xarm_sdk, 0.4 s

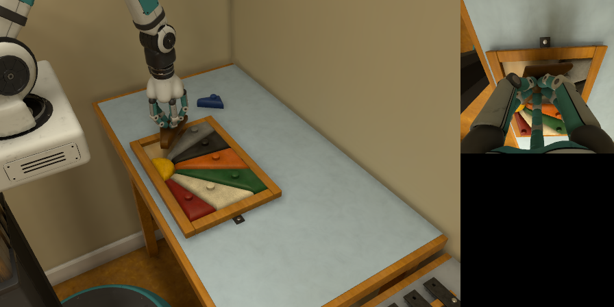R 418 163 92, 1 0 -100, 55 -83 0, 15, tips 0 -15 146, 13 -4 146, 9 12 146, -10 13 146, -16 -5 146. Base. Camera 113 -744 763, 37 67 -65, 87 -49 -2
arm.set_servo_cartesian([418.5, 163.5, 91.6, 180.0, -0.4, 33.6])
arm.set_gripper_position(79)
arm.move_thumb(0.0, -14.7, 146.0)
arm.move_index(13.0, -3.7, 146.1)
arm.move_middle(9.0, 11.6, 145.8)
arm.move_ring(-9.9, 13.3, 146.4)
arm.move_little(-15.8, -5.0, 146.1)
base.move(0.0, 0.0, 0.0)

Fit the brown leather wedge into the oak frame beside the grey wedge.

arm.set_servo_cartesian([408.0, 160.6, 81.6, 180.1, -0.1, 31.2])
arm.set_gripper_position(62)
arm.move_thumb(0.0, 8.2, 131.0)
arm.move_index(-18.7, 6.1, 121.3)
arm.move_middle(-10.0, -12.4, 122.8)
arm.move_ring(9.8, -14.1, 121.8)
arm.move_little(15.3, 5.0, 122.1)
base.move(0.1, -0.2, 0.0)
